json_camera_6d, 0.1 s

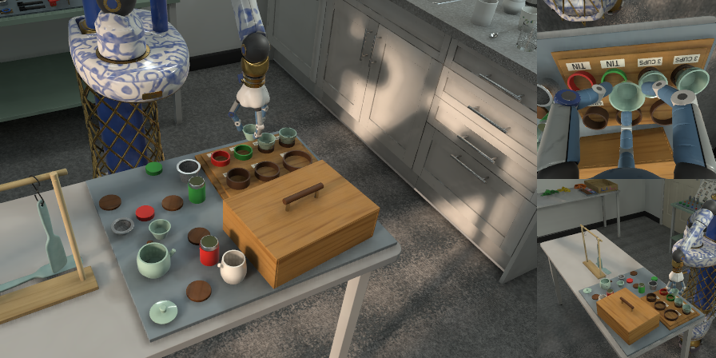R -49 -147 1512, -6 76 64, 99 12 -4, 48, tips 0 -31 146, 28 17 146, -28 16 146. Base. Camera 979, 6 -76 -64
{"arm": {"position": [-0.049, -0.147, 1.512], "rotation": [0.111, -0.634, 0.765, 0.992, 0.121, -0.044], "gripper": 0.048, "thumb": [0.000, -0.031, 0.146], "index": [0.028, 0.017, 0.146], "middle": [-0.028, 0.016, 0.146]}, "base": [0.000, 0.000, 0.000]}

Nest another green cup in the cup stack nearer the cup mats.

{"arm": {"position": [-0.011, -0.152, 1.526], "rotation": [0.086, -0.640, 0.764, 0.995, 0.099, -0.029], "gripper": 0.034, "thumb": [0.000, -0.024, 0.144], "index": [0.019, 0.011, 0.143], "middle": [-0.021, 0.013, 0.144]}, "base": [0.000, 0.000, 0.000]}
